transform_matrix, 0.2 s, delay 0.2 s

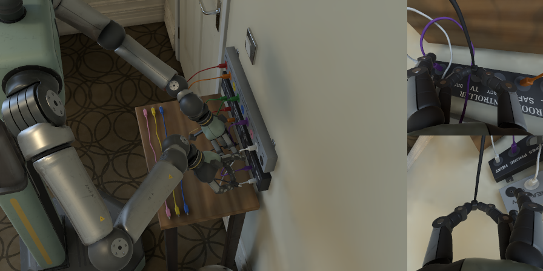R 550 -283 259, 68 -20 -71, 45 87 19, 7, tips 0 -14 145, 23 77 145, 0 10 146, -23 77 146. L 628 -49 106, 57 -23 -79, 17 97 -16, 5, tips 0 10 143, 23 -78 145, 0 -13 146, -23 -80 145. Base. Camera 241 -971 1551, 17 55 -82, 97 -24 4
right matrix: -0.577 0.455 0.678 0.550 0.450 0.870 -0.201 -0.283 -0.682 0.189 -0.707 0.259; gripper: 0.007; thumb: 0.000 -0.014 0.145; index: 0.023 0.077 0.145; middle: 0.000 0.010 0.146; ring: -0.023 0.077 0.146
left matrix: -0.806 0.166 0.568 0.628 0.038 0.972 -0.231 -0.049 -0.591 -0.165 -0.790 0.106; gripper: 0.005; thumb: 0.000 0.010 0.143; index: 0.023 -0.078 0.145; middle: 0.000 -0.013 0.146; ring: -0.023 -0.080 0.145
base: 0.000 0.000 0.000

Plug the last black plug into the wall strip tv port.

right gripper: 0.000; thumb: 0.000 0.002 0.137; middle: 0.000 -0.014 0.134
left matrix: -0.808 0.143 0.572 0.641 0.020 0.976 -0.216 -0.046 -0.589 -0.163 -0.791 0.105; gripper: 0.000; thumb: 0.000 -0.020 0.124; middle: 0.000 0.033 0.111; ring: -0.023 -0.079 0.145
